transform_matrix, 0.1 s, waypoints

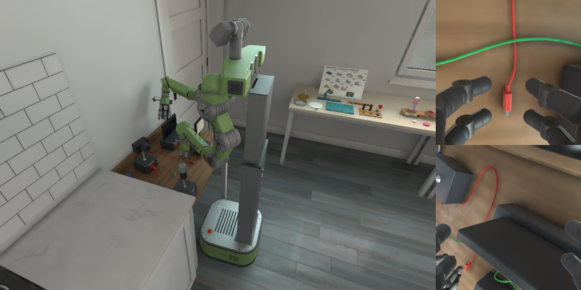R 594 -189 202, -4 51 -86, 32 -81 -49, 112, tips 18 -64 147, 18 64 147, -18 64 147, -18 -64 146. L 332 13 67, 6 -17 -98, -7 -98 16, 32, tips 18 24 147, 18 -24 147, -18 -25 146, -18 24 147. Base. Camera -253 1179 1111, 24 -77 -60, -95 -30 0
right matrix: 0.948 0.317 -0.041 0.594 0.293 -0.812 0.506 -0.189 0.127 -0.491 -0.862 0.202; gripper: 0.112; thumb: 0.018 -0.064 0.147; index: 0.018 0.064 0.147; middle: -0.018 0.064 0.147; ring: -0.018 -0.064 0.146
left matrix: 0.996 -0.069 0.058 0.332 -0.059 -0.984 -0.168 0.013 0.068 0.164 -0.984 0.067; gripper: 0.032; thumb: 0.018 0.024 0.147; index: 0.018 -0.024 0.147; middle: -0.018 -0.025 0.146; ring: -0.018 0.024 0.147
base: 0.000 0.000 0.000

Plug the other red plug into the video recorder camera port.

right matrix: 0.949 0.313 -0.040 0.595 0.290 -0.815 0.501 -0.189 0.124 -0.487 -0.864 0.201; ring: -0.018 -0.065 0.146
left matrix: 0.997 -0.069 0.048 0.331 -0.052 -0.953 -0.298 0.034 0.066 0.294 -0.953 0.041; gripper: 0.020; thumb: 0.018 0.018 0.147; index: 0.018 -0.018 0.147; middle: -0.018 -0.018 0.146; ring: -0.018 0.018 0.147
base: 0.000 0.000 -0.001
